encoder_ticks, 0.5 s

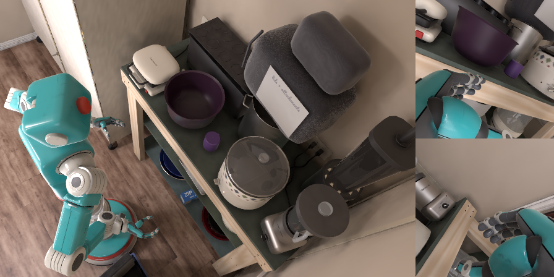R joints -58 33 -7 118 95 69 40, 149 -304 57, 99 -11 -6, -12 -99 -12, 36, tips 10 8 82, 14 54 83, 3 53 83, -8 54 80, -19 55 72. L joints -23 49 -29 107 17 28 96, 227 97 52, 20 -98 -7, -98 -20 -1, 63, tips 10 8 81, 14 -69 82, 3 -70 83, -8 -70 80, -19 -69 68. Torso joints 499. Camera 10 -507 1176, 40 29 -87, 79 -60 16
1393,2428,1963,3386,3127,2836,2503,36,10,8,82,14,54,83,3,53,83,-8,54,80,-19,55,72,1781,2607,1724,3261,2246,2366,3136,63,10,8,81,14,-69,82,3,-70,83,-8,-70,80,-19,-69,68,499

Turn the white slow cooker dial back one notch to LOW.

1687,2369,1950,3419,3458,2787,2304,0,11,27,77,14,41,81,3,43,81,-8,48,80,-19,50,72,1783,2606,1722,3258,2245,2368,3137,63,10,8,81,14,-69,82,3,-70,83,-8,-70,80,-19,-69,68,499
